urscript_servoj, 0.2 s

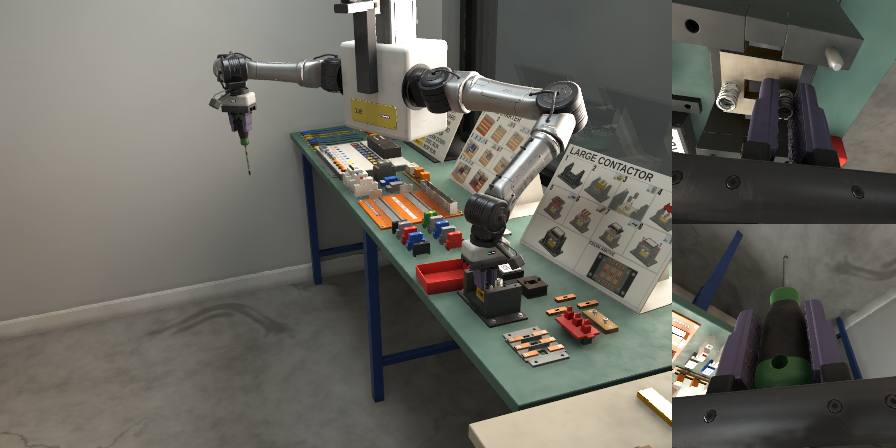R joints 97 56 -85 124 99 -97 -141, 419 -241 316, 0 0 -100, 48 -87 0, 31. L joints 64 95 -95 98 88 -59 71, 320 623 69, 0 0 -100, 92 -39 0, 12. Torso joints 395. Base. Camera 1296 1376 763, -55 -73 -40, -78 62 -7
servoj([1.6948, 0.9843, -1.4815, 2.1662, 1.7331, -1.6912, -2.4533]) # right
rq_move(170) # right
servoj([1.1198, 1.6501, -1.6597, 1.7059, 1.5290, -1.0331, 1.2315]) # left
rq_move(223) # left
set_torso([0.395])
set_base([0.000, 0.000, 0.0000])

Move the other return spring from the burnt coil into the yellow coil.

rq_move(255) # right
servoj([1.1197, 1.6503, -1.6599, 1.7061, 1.5286, -1.0321, 1.2318]) # left
rq_move(190) # left
